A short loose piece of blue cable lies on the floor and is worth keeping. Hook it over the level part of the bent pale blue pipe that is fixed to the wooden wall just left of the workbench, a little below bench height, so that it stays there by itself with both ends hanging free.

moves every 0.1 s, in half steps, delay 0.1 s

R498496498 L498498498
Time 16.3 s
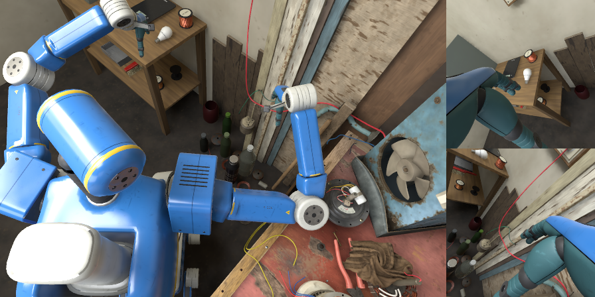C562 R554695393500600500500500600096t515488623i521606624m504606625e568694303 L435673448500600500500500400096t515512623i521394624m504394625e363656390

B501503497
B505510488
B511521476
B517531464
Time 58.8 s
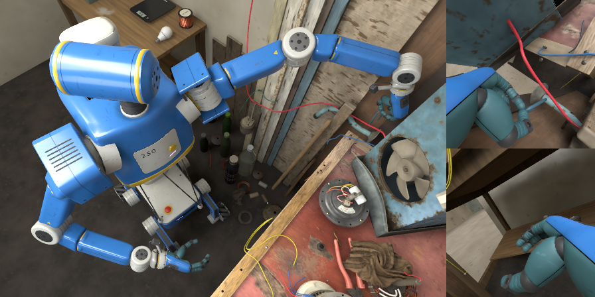C562 R489778286572535560564500423057t515511624i521583625m504583625e362745300 L651700395500589546443462573000t517466607i519450608m507455563e562648418

L495572505
L494562509
L495554513
L494548519
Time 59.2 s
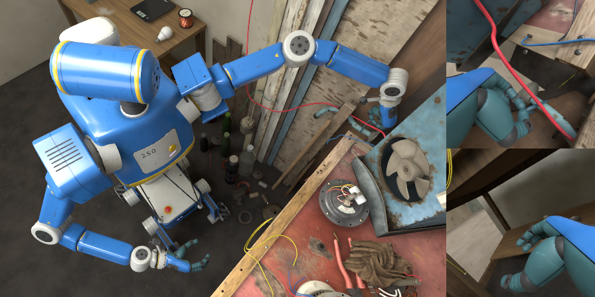C562 R489778286572535560564500423057t515511624i521583625m504583625e362745300 L651716397500589546443462573000t517466607i519450608m507455563e563652420

L496546522
L494542521
L492538519
L491528514
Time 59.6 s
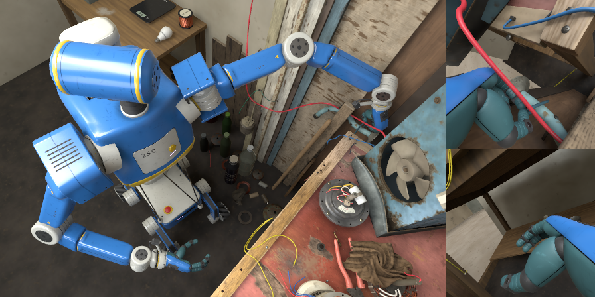C562 R489778286572535560564500423057t515511624i521583625m504583625e362745300 L651725400500589546443462573000t517466607i519450608m507455563e563654422

L492518511
hold
hold
hold
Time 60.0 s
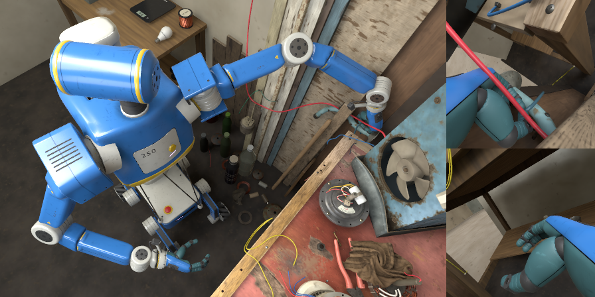C562 R489778286572535560564500423057t515511624i521583625m504583625e362745300 L650730402500589546443462573000t517466607i519450608m507455563e563655423

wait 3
L496494499
hold
hold
L498496500
hold
Li502506495
Lt501497498i501502497m500500502
Lt500499499i499494499m500501506
Lt500502500i499489500m500503508
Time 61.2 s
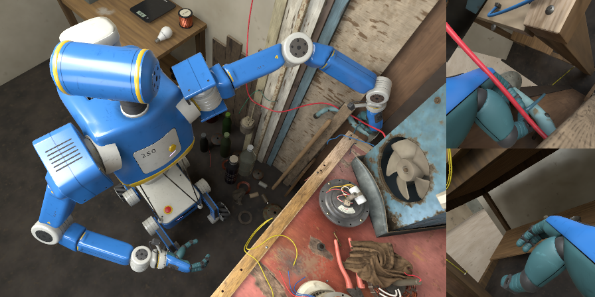C562 R489778286572535560564500423057t515511624i521583625m504583625e362745300 L650729402500589546443462573000t517465606i519449608m507455565e562655423

Li498489500m499501508
Li499493500
Lm500499503
Lm500500502
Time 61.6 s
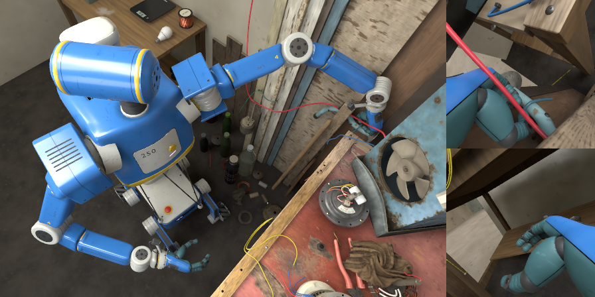C562 R489778286572535560564500423057t515511624i521583625m504583625e362745300 L650729402500589546443462573005t517467607i518439608m506456572e562655423

hold
L498490500
L500480498
L503464496
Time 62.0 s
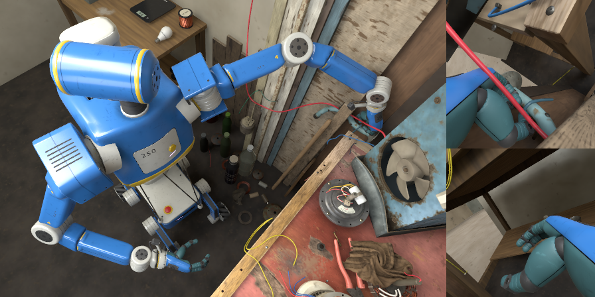C562 R489778286572535560564500423057t515511624i521583625m504583625e362745300 L650729402500589546443462573005t517468607i518438608m506457574e562655423

L506450493
L508432491
L508418491500498500500
L500400488
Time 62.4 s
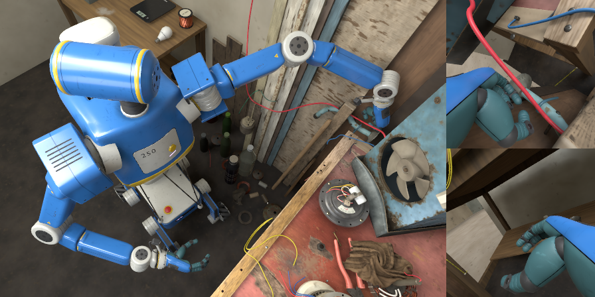C562 R489778286572535560564500423057t515511624i521583625m504583625e362745300 L651719401500589546443462573005t517468607i518438608m506457574e562654422

L491390486
L473382480
L454386476
L434394474
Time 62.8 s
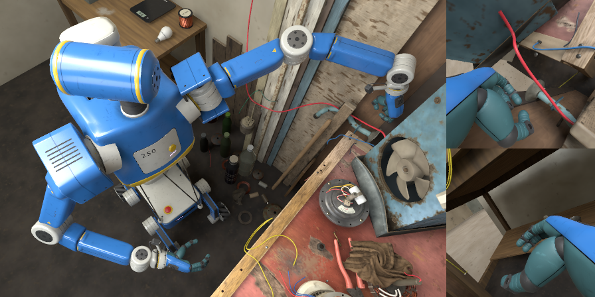C562 R489778286572534560564500423057t515511624i521583625m504583625e362745300 L649699397500589546443463573005t517468607i518438608m506457574e561649422

L424410474
L435436481
L452458486
L475478493
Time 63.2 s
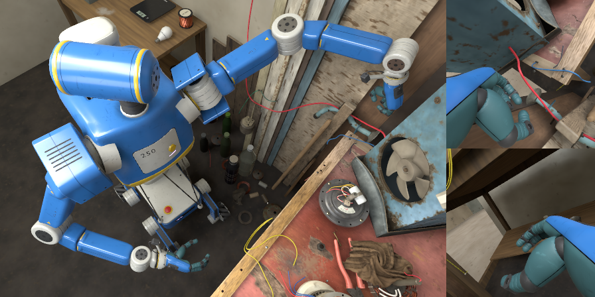C562 R489778286572534560564500423057t515511624i521583625m504583625e362745300 L636683393501589546442463573005t517468607i518438608m506457574e556646430

hold
hold
hold
hold
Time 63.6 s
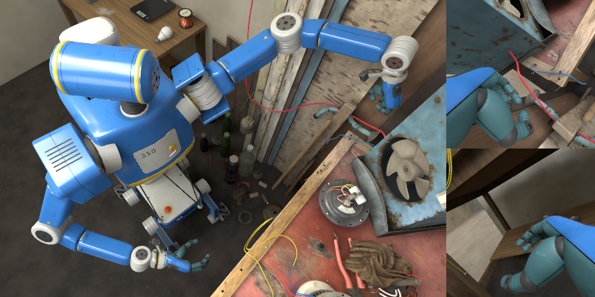C562 R489778286572535560564500423057t515511624i521583625m504583625e362745300 L635682393500589546442462573005t517468607i518438608m506457574e555646432

hold
L496498499
hold
hold
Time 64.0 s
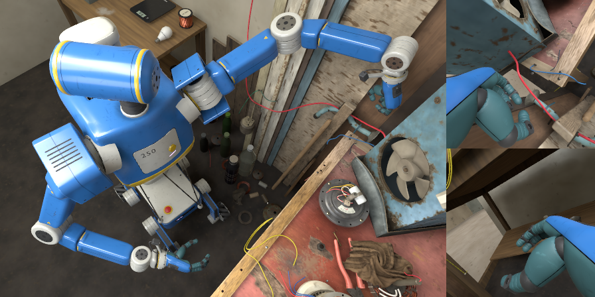C562 R489778286572535560564500423057t515511624i521583625m504583625e362745300 L635682392500589546443462573005t517468607i518438608m506457574e555646431

hold
hold
hold
hold
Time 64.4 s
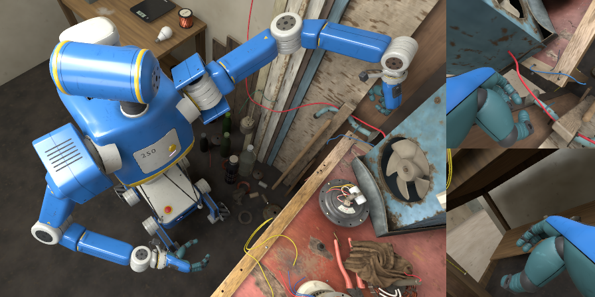C562 R489778286572535560564500423057t515511624i521583625m504583625e362745300 L634682392500589546443462573005t517468607i518438608m506457574e555646432

hold
hold
hold
hold
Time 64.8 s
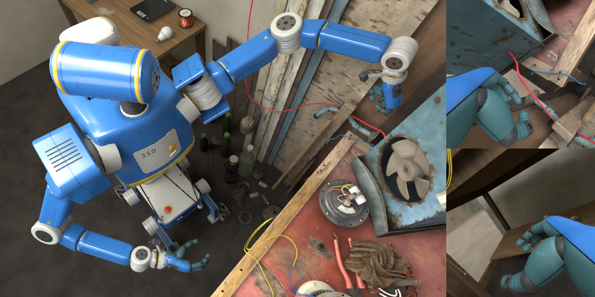C562 R489778286572535560564500423057t515511624i521583625m504583625e362745300 L634682392500589546443462573005t517468607i518438608m506457574e555646432

done
